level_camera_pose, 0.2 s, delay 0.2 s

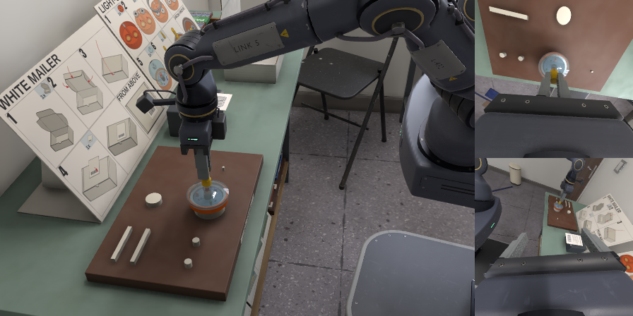R 149 353 1141, -34 43 -83, -90 -40 16, 110. L -88 547 688, -1 100 0, 10 0 99, 13. Base. Camera 670, -3 61 80, 100 5 0
R537588535466543417410460516110 L478637422499600500510500599013 B500500500

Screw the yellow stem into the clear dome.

L478637422499600500510500599023
